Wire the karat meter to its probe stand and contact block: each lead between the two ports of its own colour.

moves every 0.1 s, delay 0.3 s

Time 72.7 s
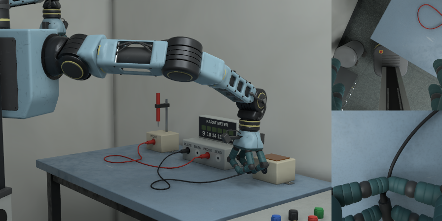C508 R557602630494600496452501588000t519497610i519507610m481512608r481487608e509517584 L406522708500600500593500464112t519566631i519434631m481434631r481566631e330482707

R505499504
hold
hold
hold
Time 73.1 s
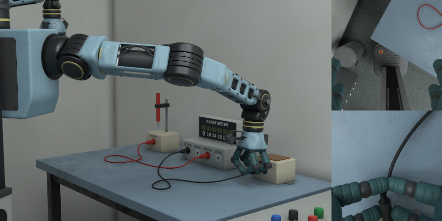C508 R561603632494600496452501588000t519497610i519507610m481512608r481487608e510521587 L406522708500600500593500464112t519566631i519434631m481434631r481566631e330482707

R500499500500497499500t500508493i500487489m500491493r500510493
R501499500501495498500t500513488i500480480m500483485r500517485
R502500500502493497500t500518481i500475469m500477475r500523475
R502500501502492497500i500475468r500523475
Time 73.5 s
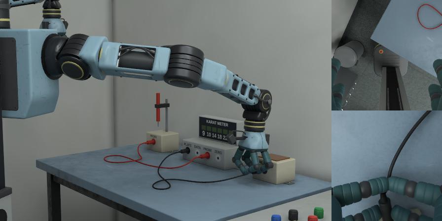C508 R561603633494600496452501588000t519497610i519507610m481512608r481487608e510521587 L406522708500600500593500464112t519566631i519434631m481434631r481566631e330482707

R502500501502492497500
R503500502502492498500
R504500503502493498500t500516483m500479477
R505500505502494498500
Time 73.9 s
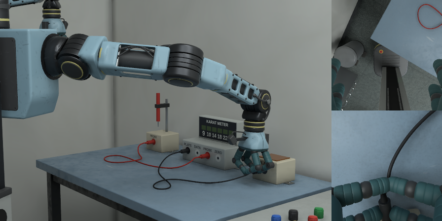C508 R562603633497600497447501585000t519498608i519507610m481510607r481488607e510520587 L405522708500600500593500464112t519566631i519434631m481434631r481566631e330482707

R508500507
R509499508
R510498509
R511499510500499500500i500475469r500522478
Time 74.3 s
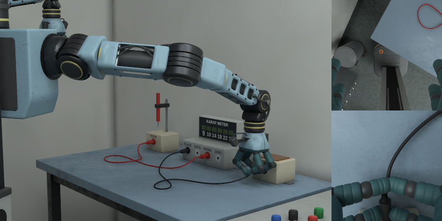C508 R563604633500600499440501580000t519498608i519507610m481510607r481488607e510521587 L406522708500600500593500464112t519566631i519434631m481434631r481566631e330482707

hold
hold
hold
hold
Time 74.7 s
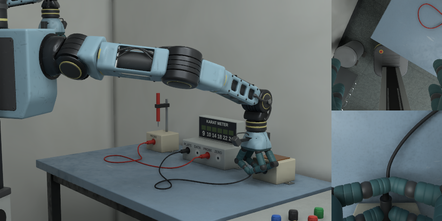C508 R566603635501600500439501579000t519498608i519507610m481509607r481489606e511523590 L405522708500600500593500464112t519566631i519434631m481434631r481566631e330482707

R500500501t500515484i500475470m500480479r500521479
R498500500t500513487i500478476m500483484r500518484
R497500499t500511490i500480481m500486488r500515488
R496500498t500509493i500483485m500490492r500511492
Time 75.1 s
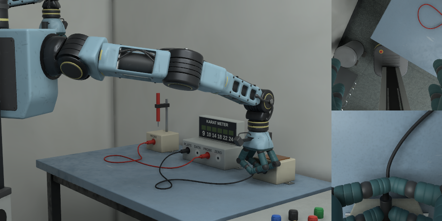C508 R566603636501600500438501579000t519498608i519507610m481509607r481489606e511523590 L405522708500600500593500464112t519566631i519434631m481434631r481566631e331482707

Rt500507496i500487490m500494496r500507496
Rt500505497i500490493m500497498r500504498
R497500499t500503498i500493495m500499500r500501500
Rr500502500
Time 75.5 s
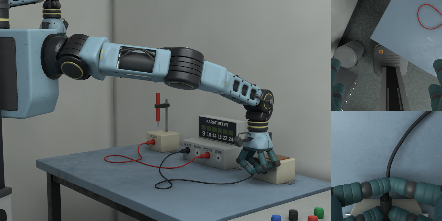C508 R566603636501600500438501579000t519498608i519507610m481509607r481489606e511522589 L406522708500600500593500465112t519566631i519434631m481434631r481566631e331482707

Rm500499499
hold
Rt500502498i500495496m500500499r500501500
Rt500493500i500503498m500505501r500496501
R497500499t500484500i500513498m500511502r500490502
Rt500481500i500516499m500512502r500489502
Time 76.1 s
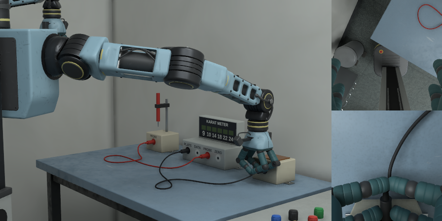C508 R566603635500600500438501579000t519497610i519508611m481511608r481488607e511522589 L406522708500600500593500464112t519566631i519434631m481434631r481566631e330482707

Rt500486499i500513499m500509501r500491501
hold
Rr500498500
Rt500499500
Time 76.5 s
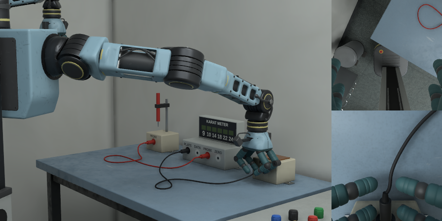C508 R565603635500600499438501579023t519480610i519519610m481521609r481479609e511522589 L406522708500600500593500464112t519566631i519434631m481434631r481566631e330482707

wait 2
R498495498
R496489497
R491481493
R485473489
R477466482
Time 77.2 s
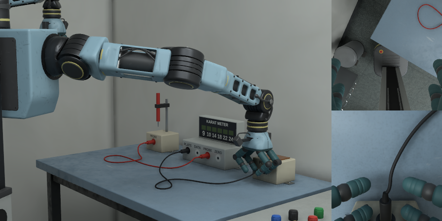C508 R565603635500600499438501579032t519476609i519524609m481524609r481476609e510521588 L406522708500600500593500464112t519566631i519434631m481434631r481566631e330482707

R468462476
R462460471e479454463
R458459468501500501500e473456461
R459460468
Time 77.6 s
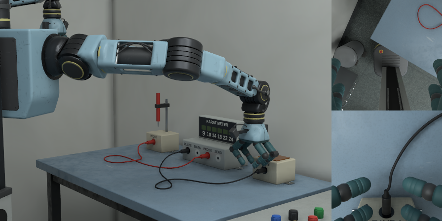C508 R561594631501600499438501579032t519476609i519524609m481524609r481476609e508511579 L406522708500600500593500464112t519566631i519434631m481434631r481566631e330482707

R462464471
R469471476
R477478483
R485487489
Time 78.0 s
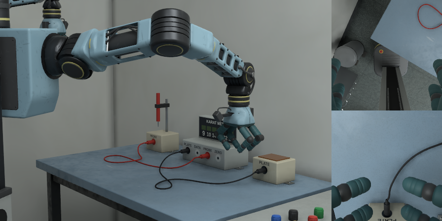C508 R547580621501600500438501579032t519476609i519524609m481524609r481476609e498496566 L406522708500600500593500464112t519566631i519434631m481434631r481566631e330482707

R492493495
hold
hold
hold
